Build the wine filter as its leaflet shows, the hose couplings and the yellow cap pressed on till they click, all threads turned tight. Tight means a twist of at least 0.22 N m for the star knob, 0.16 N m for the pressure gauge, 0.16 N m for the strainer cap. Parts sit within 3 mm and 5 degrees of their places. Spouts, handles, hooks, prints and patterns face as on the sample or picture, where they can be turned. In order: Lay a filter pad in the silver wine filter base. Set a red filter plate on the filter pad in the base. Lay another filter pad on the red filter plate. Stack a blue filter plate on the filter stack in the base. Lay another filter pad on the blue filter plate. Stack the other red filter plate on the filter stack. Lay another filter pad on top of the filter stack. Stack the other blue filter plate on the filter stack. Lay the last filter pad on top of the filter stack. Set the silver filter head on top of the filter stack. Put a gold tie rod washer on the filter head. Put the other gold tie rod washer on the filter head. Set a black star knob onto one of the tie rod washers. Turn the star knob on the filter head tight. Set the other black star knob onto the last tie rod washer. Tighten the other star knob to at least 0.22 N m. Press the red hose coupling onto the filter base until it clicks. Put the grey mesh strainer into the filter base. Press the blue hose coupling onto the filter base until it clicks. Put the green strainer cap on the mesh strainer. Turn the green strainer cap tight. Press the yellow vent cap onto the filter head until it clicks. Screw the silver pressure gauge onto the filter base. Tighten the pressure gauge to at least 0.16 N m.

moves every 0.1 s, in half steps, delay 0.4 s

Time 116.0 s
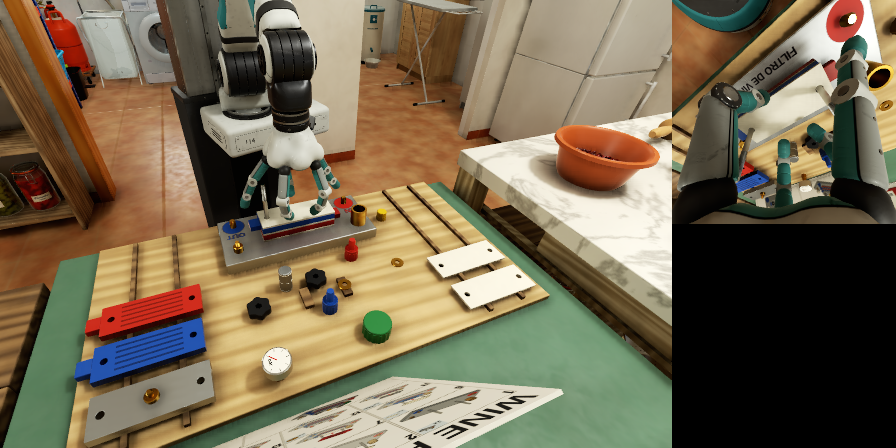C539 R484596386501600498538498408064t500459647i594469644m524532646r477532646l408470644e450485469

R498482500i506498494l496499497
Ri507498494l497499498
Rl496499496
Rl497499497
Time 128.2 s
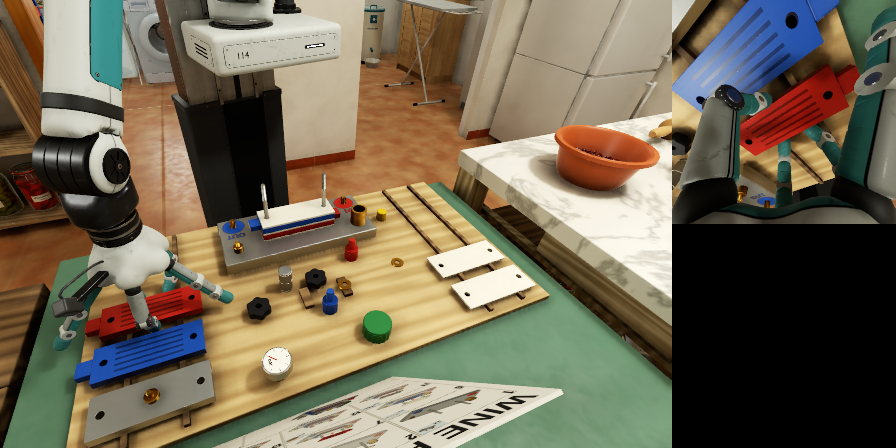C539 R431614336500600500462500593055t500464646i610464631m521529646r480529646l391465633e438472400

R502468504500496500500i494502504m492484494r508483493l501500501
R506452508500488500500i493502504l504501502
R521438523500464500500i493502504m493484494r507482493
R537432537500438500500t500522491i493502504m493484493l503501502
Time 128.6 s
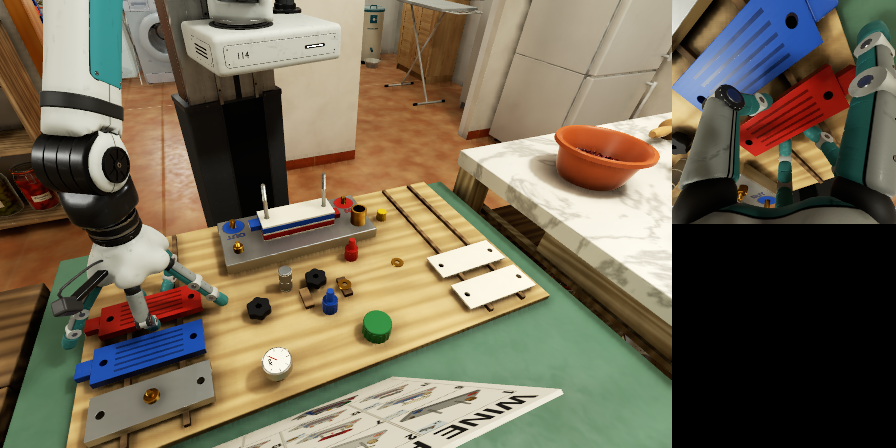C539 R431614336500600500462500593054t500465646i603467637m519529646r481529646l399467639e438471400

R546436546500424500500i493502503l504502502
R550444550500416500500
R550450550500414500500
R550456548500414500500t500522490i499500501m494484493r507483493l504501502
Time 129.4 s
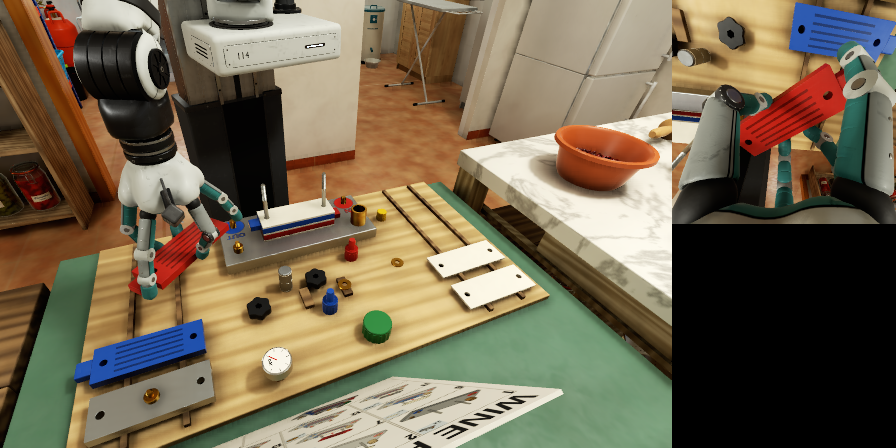C539 R445591350500600499406500534054t500464646i589471644m519529646r481528646l407470643e445451414

R550470548500412502500
R550472550500412502500
R550476550500414500500
R548478548500414500500
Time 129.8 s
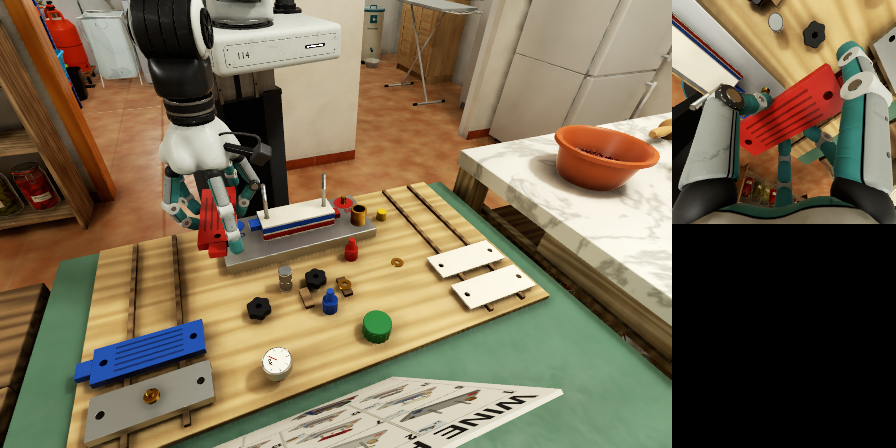C539 R456584360500600498405500468054t500464646i589471645m519528645r481528646l410471645e451442424

R548480546500414502500
R550484546500414502500m496483493r505482493
R548492548500414500500
R544500546500420500500
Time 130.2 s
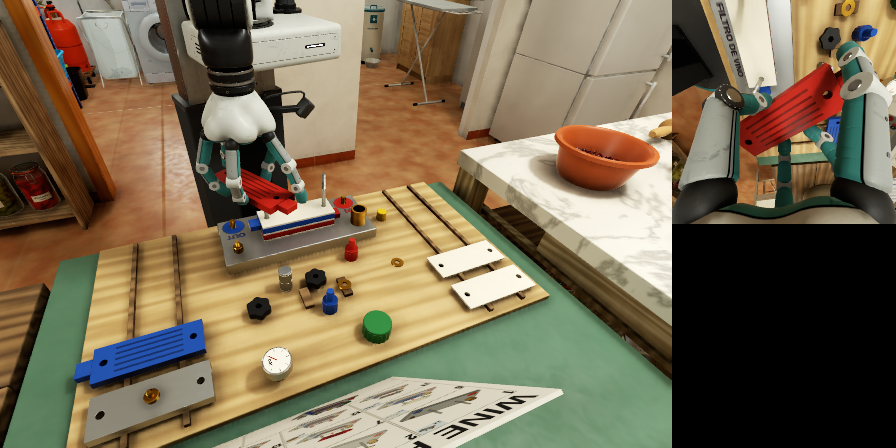C539 R468578371500600497446498416054t500464646i589471645m520528646r481528646l412471645e455436433

R535510537500436500500
R527520527500452500500r504481493
R513520516500472500500
R502512506
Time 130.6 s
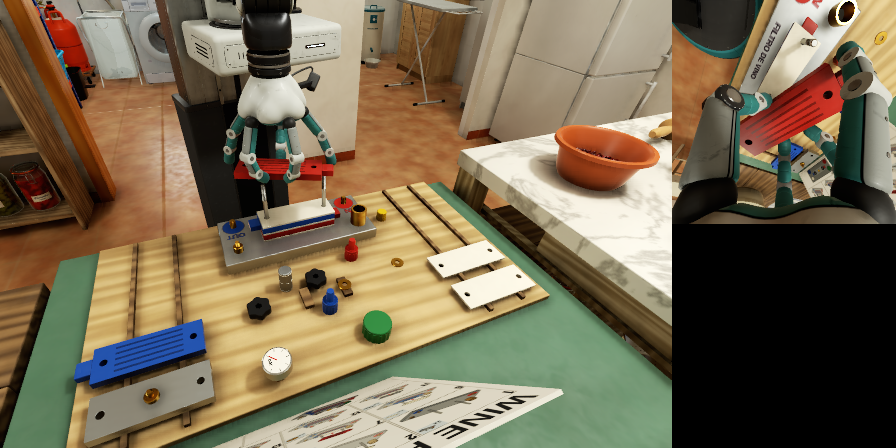C539 R479576381500600497508497400054t500464646i589471645m520528646r480528646l412471645e459433441

hold
R498500500m497483494
hold
hold
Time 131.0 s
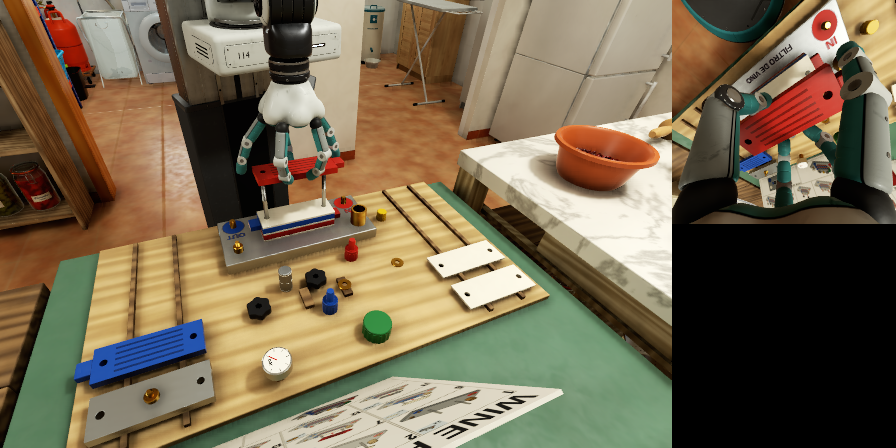C539 R484579386501600497538497407054t500464646i589471645m520528645r480528646l412471645e462433441

hold
hold
R496498500m498483494r503482494
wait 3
R496502500
R496506498
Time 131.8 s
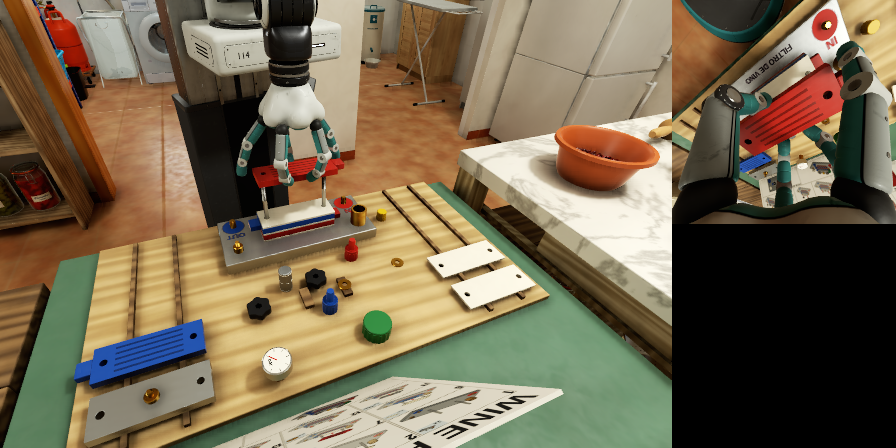C539 R484580385501600497538497407054t500464646i589471645m520528645r480528646l412471645e462433441

R496510498
R498516500
R498524502t500523490r502481494
R498532502
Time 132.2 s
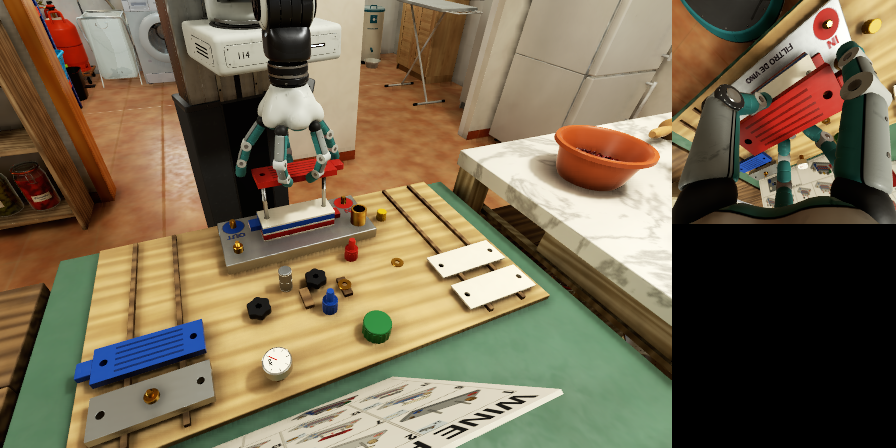C539 R484581385501600497538497407054t500464646i589471645m520528645r480528646l412471645e462434440

R498532502
R498528502m499483494
R498520502
R498512500
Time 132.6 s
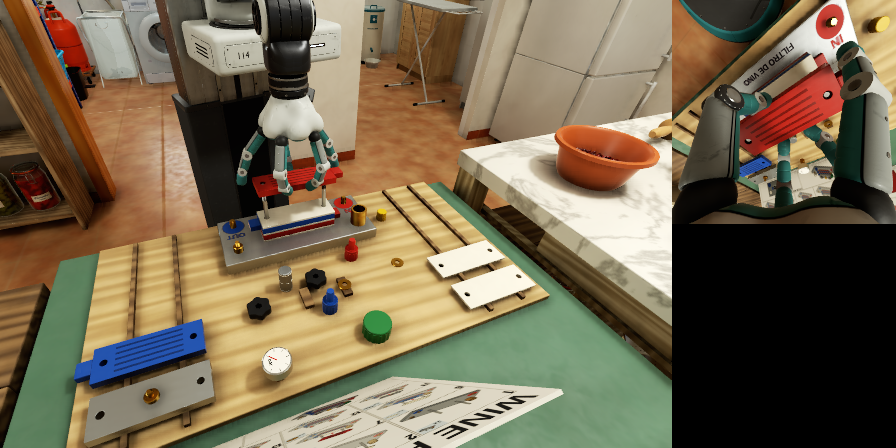C539 R483586385501600497538497407054t500464646i589471645m520528645r480528646l412471645e463436437

R498504500
hold
hold
R498506502
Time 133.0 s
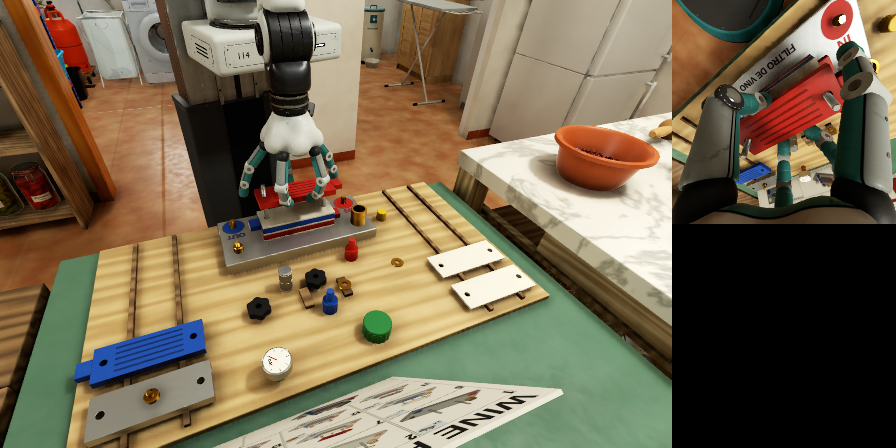C539 R483592385501600497538497407054t500464646i589471645m520528645r480528646l412471645e465439432

R498518502
R498530500m500483495r501481494
R498536500
R498530500
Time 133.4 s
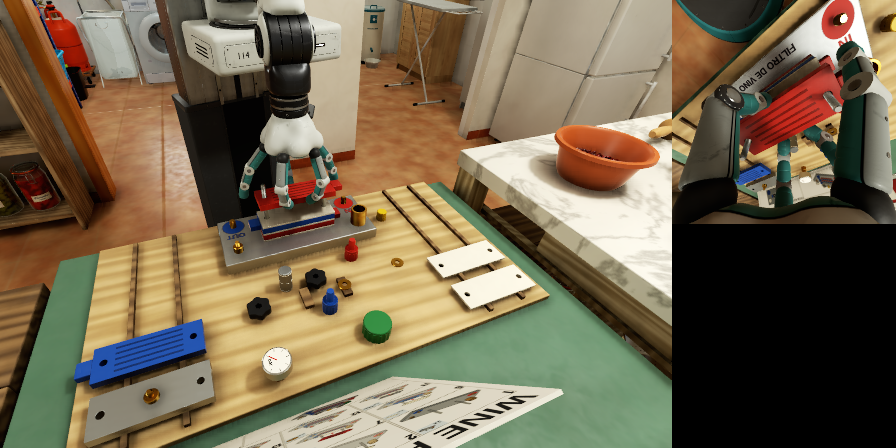C539 R483592385501600497538497407054t500464646i589471645m520528645r480527646l412471645e465439431

R498518502
R498506502
hold
hold
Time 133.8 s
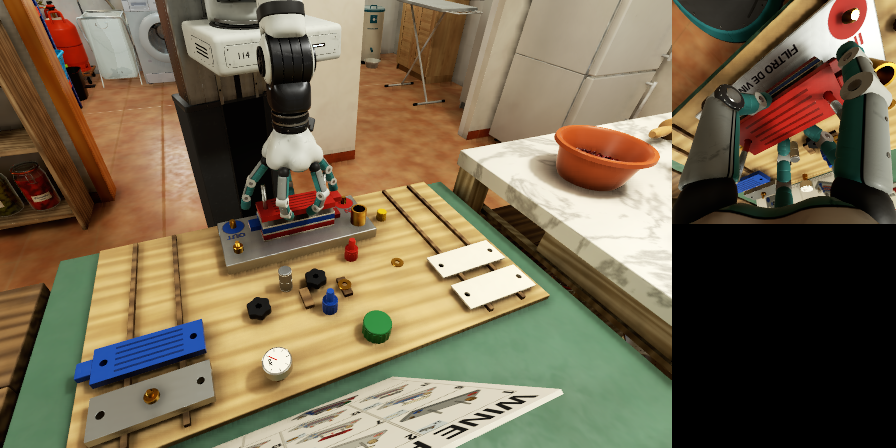C539 R483599385501600498538497407054t500464646i589471645m520528646r480528646l412471645e467443427

R500500502500498500500t500518493m496489497r505488496
Rt500506498m500495499r500495499
R498498500500498500500t500499500m501500500r499500500
R498498500r499500500
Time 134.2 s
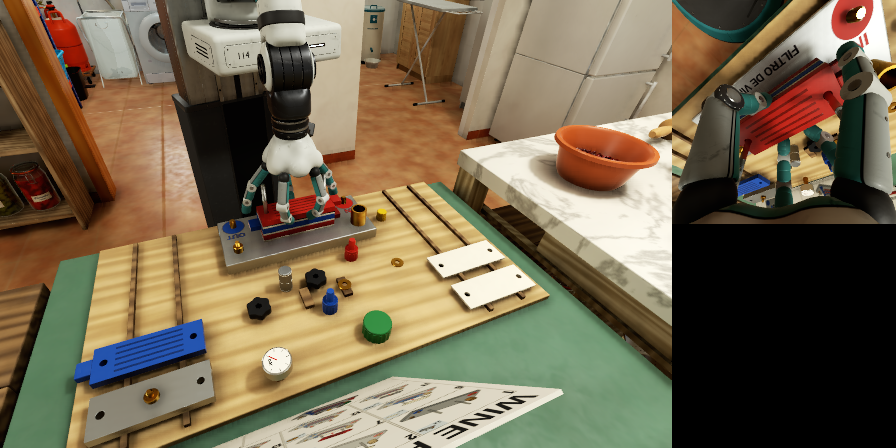C539 R483601385501600497538497407054t500464646i589471645m520528646r480528647l412471645e468445425

R498496502t500499500m501500500
R498490502500502500500m501500500r499500500
R498474502t500498500i503499499m503502500r497503500l497499499
R500456500r497503499
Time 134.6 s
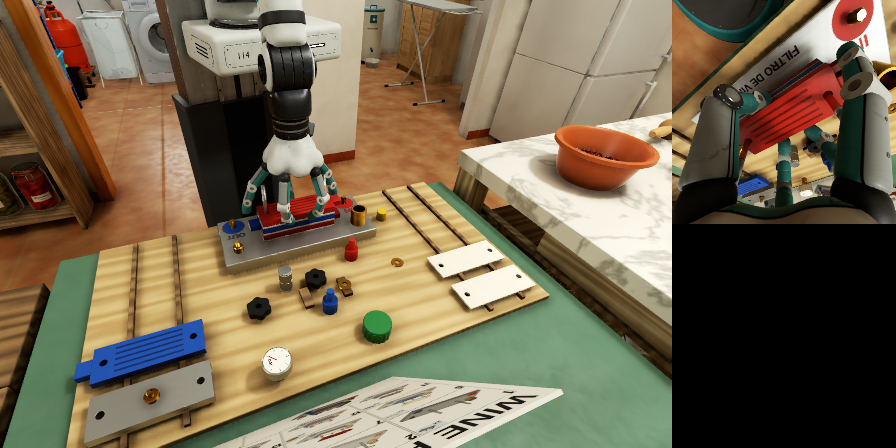C539 R483601385501600498539498408057t500462647i589471645m520529646r480529647l412471645e468445425

R504434500i508498496m502502500l492497496
R512418498i512496492m501502500r499502500l486496492
R530412495i516495489l485495490
R550418492l487496491
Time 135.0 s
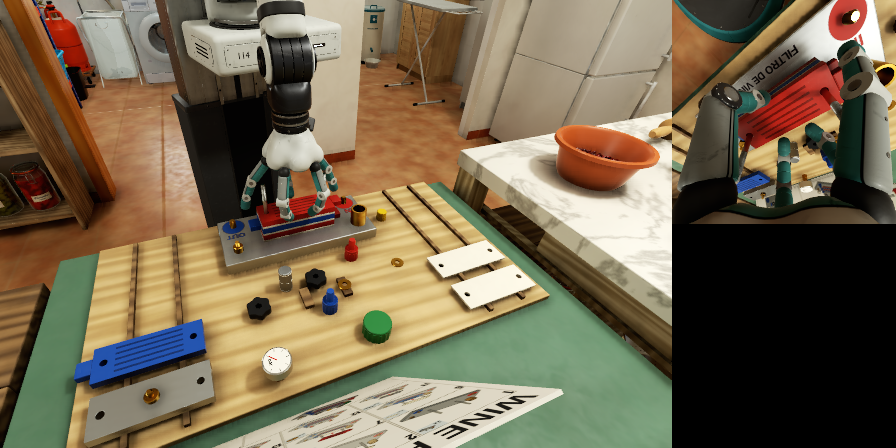C539 R483597385501600498538498408061t500460647i591470645m522530646r478531647l410470644e467443427

R572438487i509497492l491497493
R587462483i505498495l494498495
R595488480502500500500i504499496
R597508482
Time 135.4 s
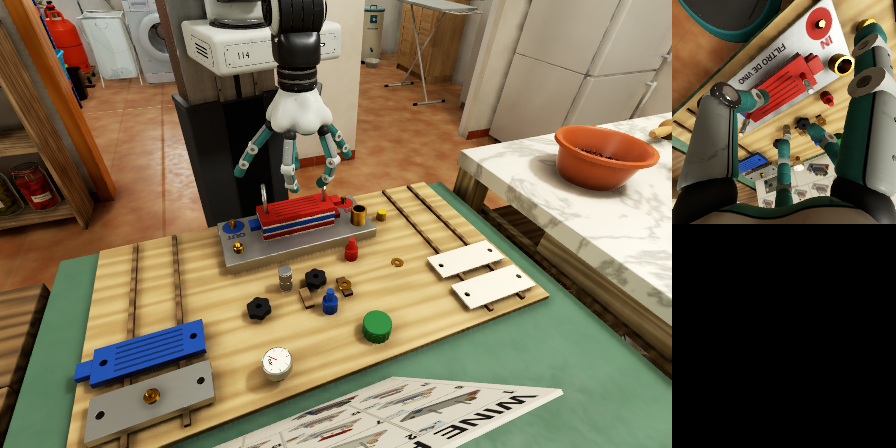C539 R488580384501600497538497408065t500459647i605466636m524532646r476533647l396466636e464435439

R597522482l499500499
R595532482
R591538482
R587542485502500498500
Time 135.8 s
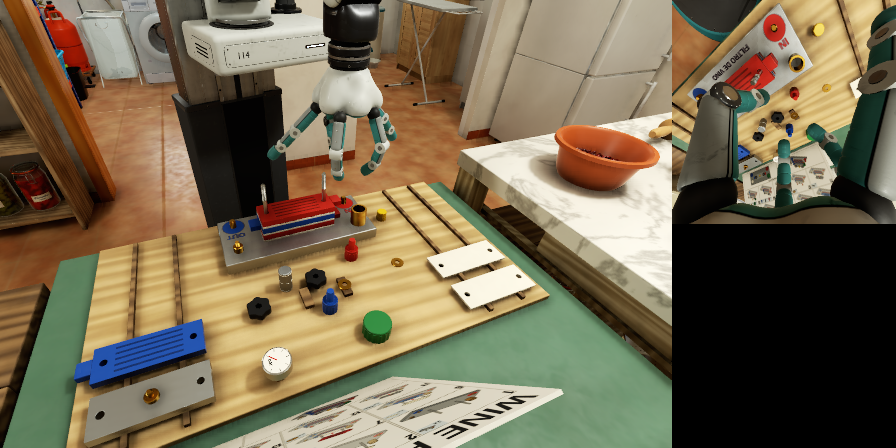C539 R508573380500600498538498408065t500459647i612464630m524532646r476533647l388463630e470435441

R587546485l498499498
R585550483
R583554483
R581556485500500500500l499500499
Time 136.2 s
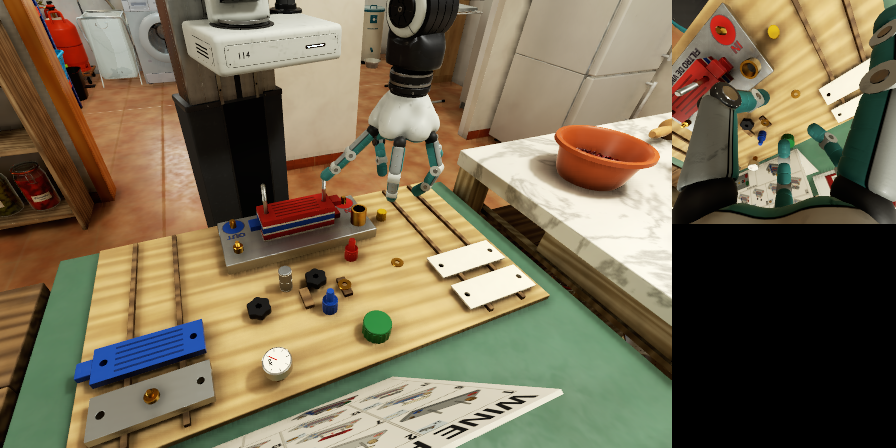C539 R530581376500600499538499408065t500459647i612464629m524532646r476533647l389464631e482444434

R577554485
R571552485
R556544490
R540532492
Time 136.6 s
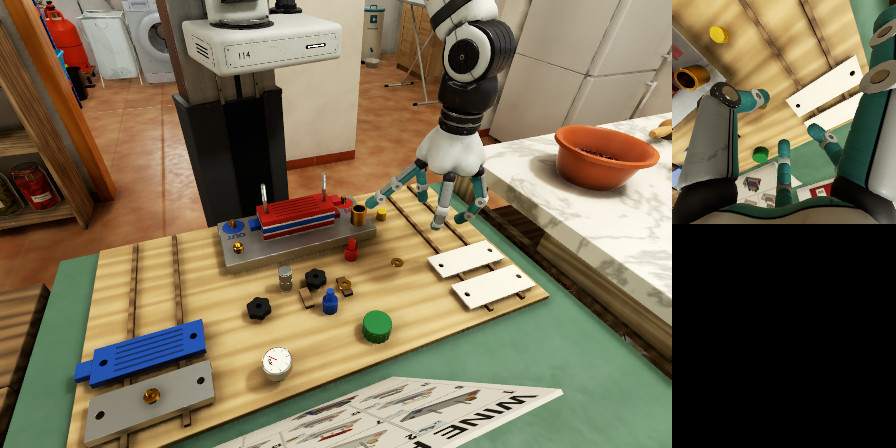C539 R547591373500600500538500407065t500459647i612464629m524532646r476533647l387463629e495458427

R522518495
R508508498
hold
hold
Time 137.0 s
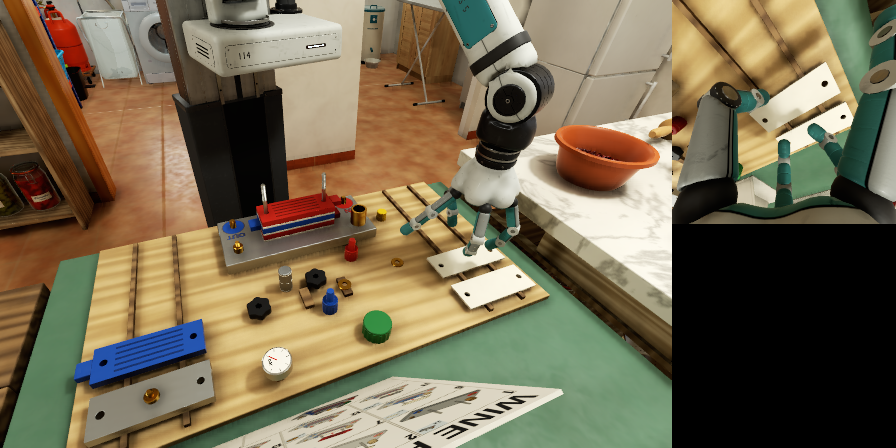C539 R564604369499600500538500407065t500459647i612464629m524532646r476533647l389464631e506475423

hold
R498498500
hold
R498502500
R498508498
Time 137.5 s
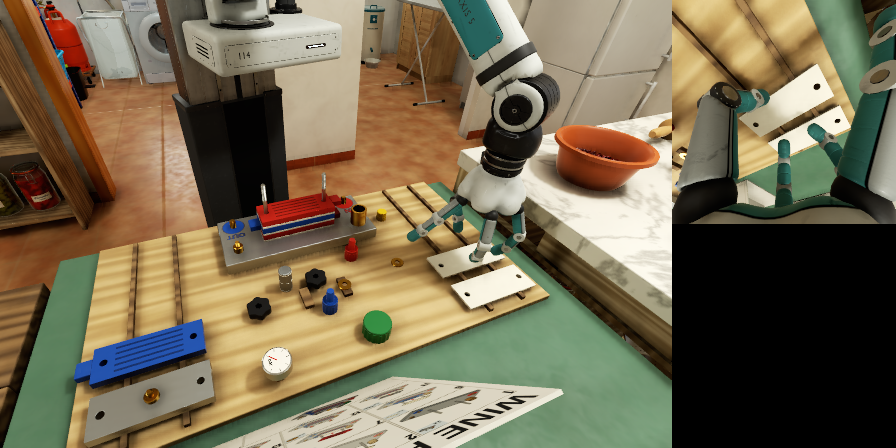C539 R566606369500600500538500407065t500459647i612464629m524532646r476533647l389464631e508479423

R498518494
R498526494
R498532498
R498532500500500498500
R498524502
R498512500
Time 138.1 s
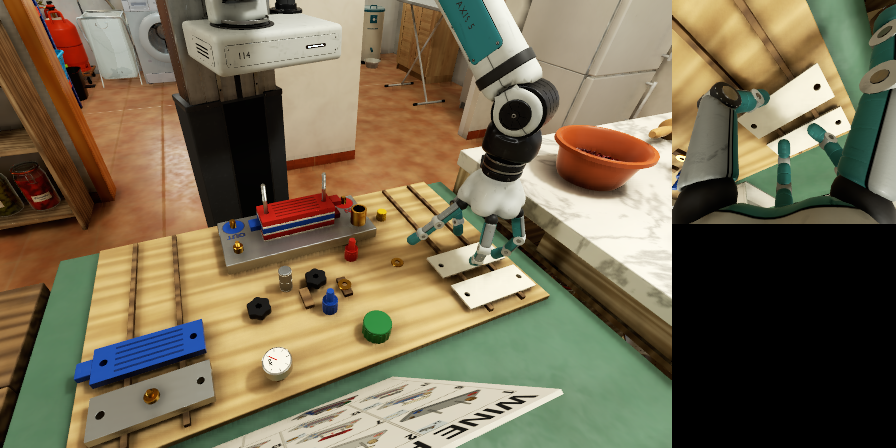C539 R566608368500600500538500407065t500459647i612464629m524532646r476533647l389464631e508481422

R498504500
hold
hold
hold
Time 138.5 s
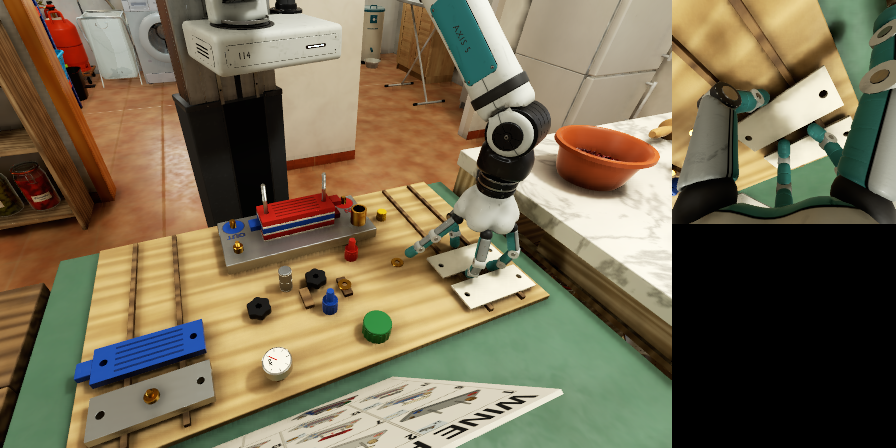C539 R566615368500600500538500407065t500459647i612464629m524532646r476533647l389464631e509486421

Rt500503500m499498501r502497500
Rt500501500m501500501r501499500
Rt500505499i499500501m498497499r503496499l500500499
Rt500508498i497501503m496494498r504494498l503501502
Rt500510497i494502505m495493498r505493498l505502505
Ri494502505l505502504
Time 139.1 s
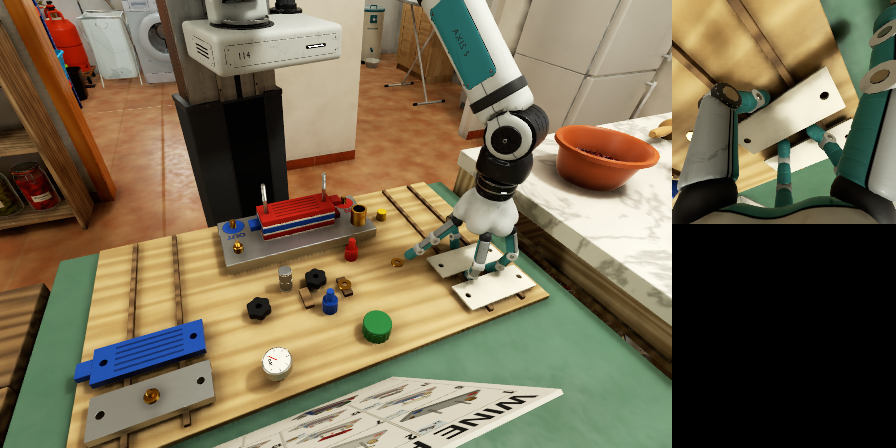C539 R566616368500600500538500407062t500461647i612464629m522532647r477532647l389464631e509486420

R496496500i494502505m497494498r504494498l504501503
R496492500i494502505l504501503
R496480502t500509497i494502504r503493498l505502504
R490464502i494502504
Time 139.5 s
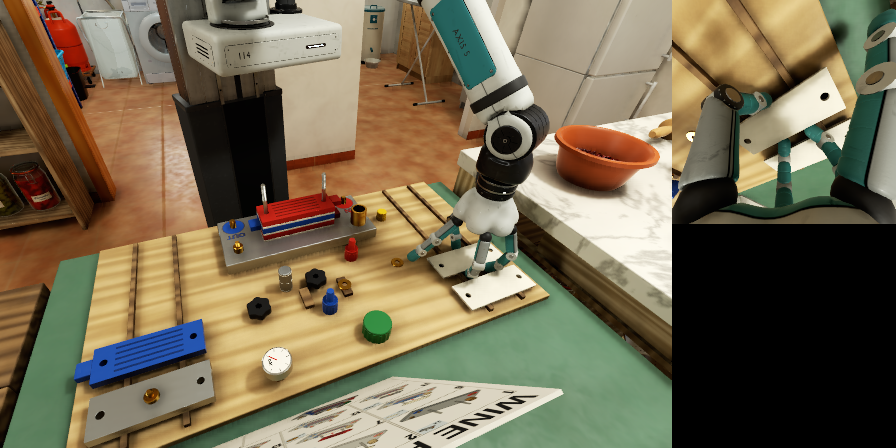C539 R566616368500600500538500407056t500464646i608465633m520530646r479530646l395466636e509486420

R474450505i494502504l501500501
R450442510i493502504
R427440517i493502504m498494498r502493498
R409442518i493502504
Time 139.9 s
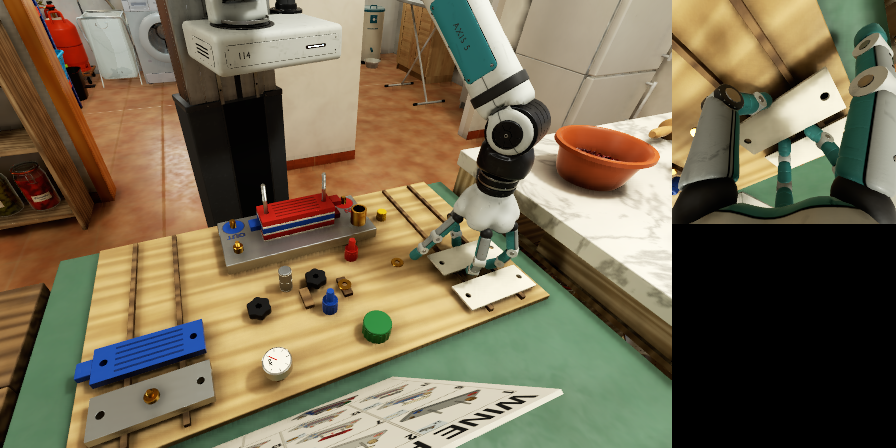C539 R566613368500600500538500407056t500464646i601467638m520529646r480529646l400468640e509485421

R403444520
R401448520
R399450522
R397454522
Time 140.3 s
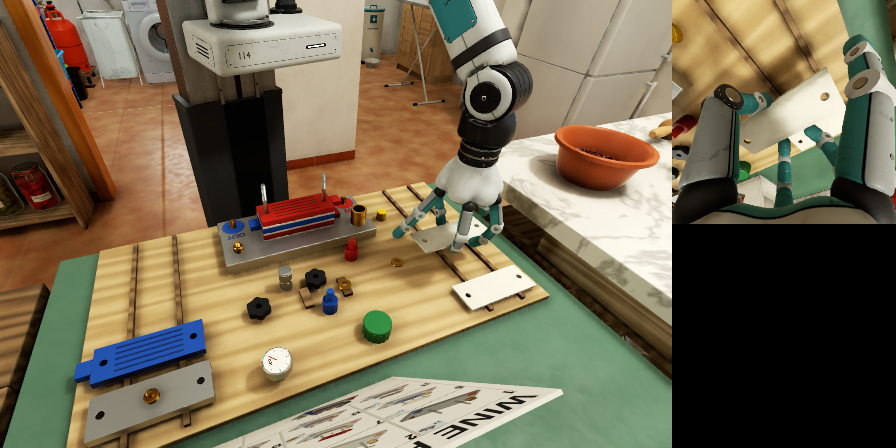C539 R554601370501600499538499407056t500464646i593469643m520529646r479529646l401468641e502470423

R397456520
R395458520
R395462522
R393466522
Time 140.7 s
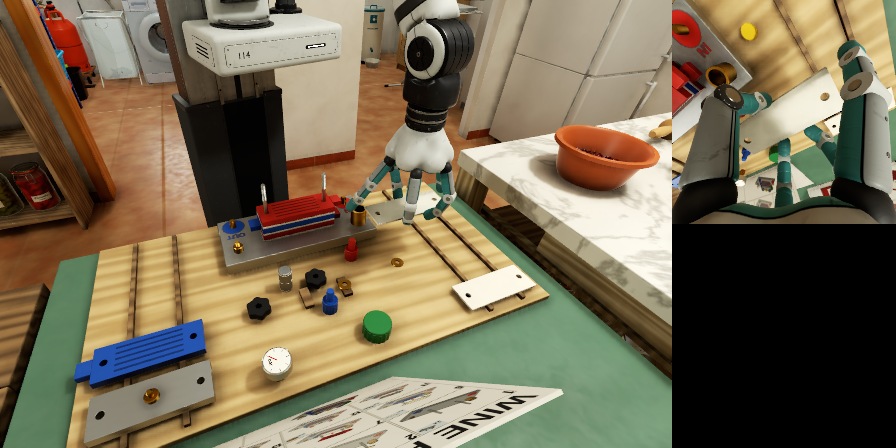C539 R532590375501600499538499407056t500464646i590471645m520529646r479529646l401468641e490453428

R393470522m499493498
R395478520
R407492518
R427510515
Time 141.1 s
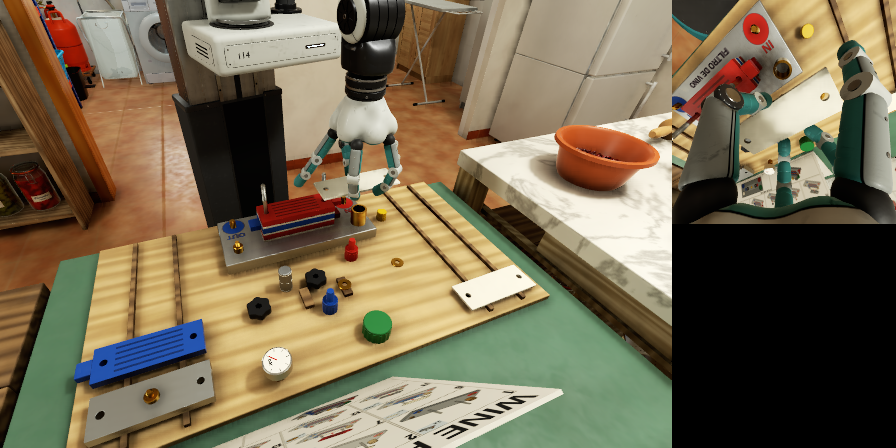C539 R509581380501600500538499407056t500464646i590471645m520529646r479529646l401468641e476441434

R452520510
R478516505
R494510502
hold
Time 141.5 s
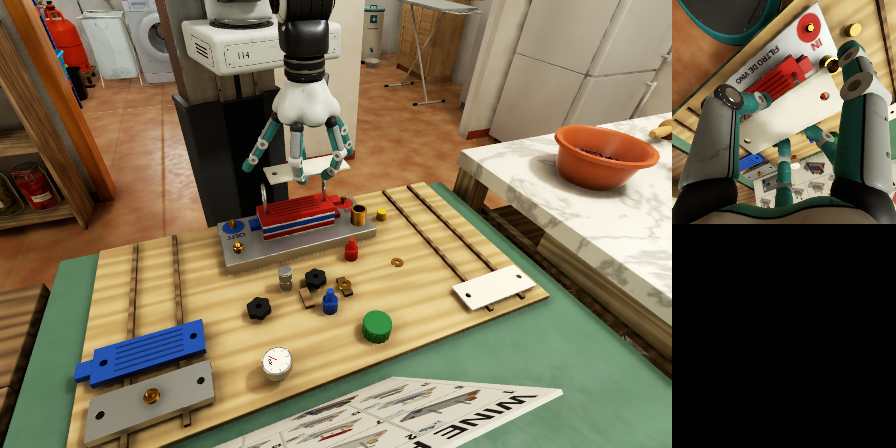C539 R488578384501600500538499407056t500464646i590471645m521529646r479529646l401468641e464434440

hold
hold
R500502500
R500506502m499494499r501493498
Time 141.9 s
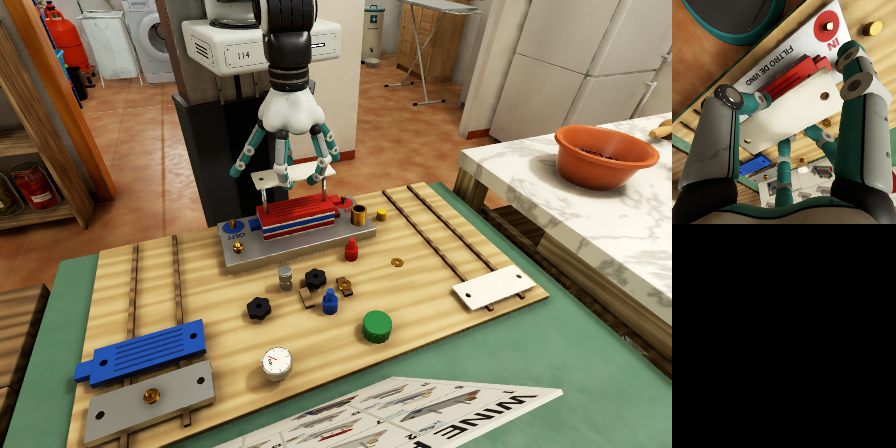C539 R484582385500600500538500407056t500464646i590471645m521529646r479529646l401468641e462435439

R500510502
R498516502
R498526500500500500500
R498534500
R498532500
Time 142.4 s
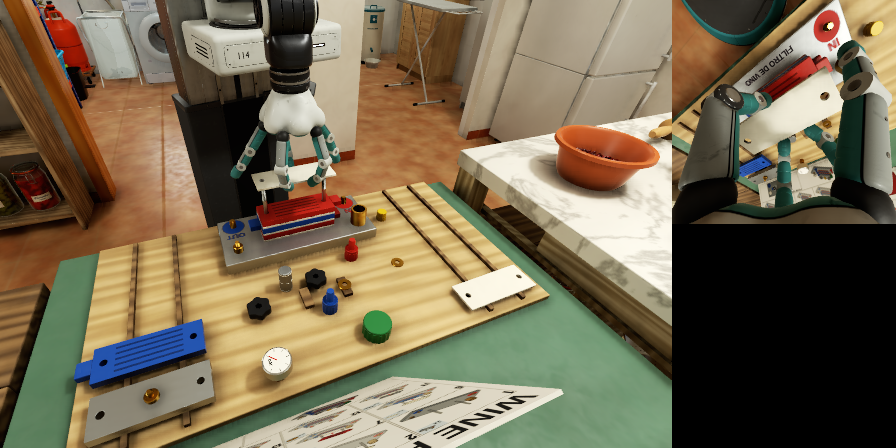C539 R484583385500600500538500407056t500464646i590471645m521529646r479529646l401468641e463435438

R498528502
R498518502
R498512502
hold
